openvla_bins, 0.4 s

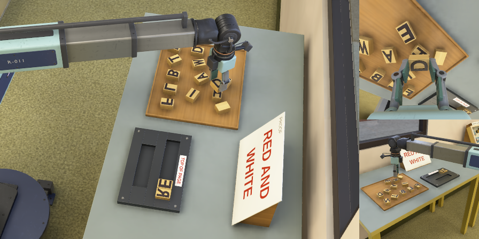R 124 -122 1841, -6 61 79, 54 68 -49, 41. Camera 1439, 6 -62 -78

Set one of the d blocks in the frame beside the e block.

97 178 86 131 105 96 69
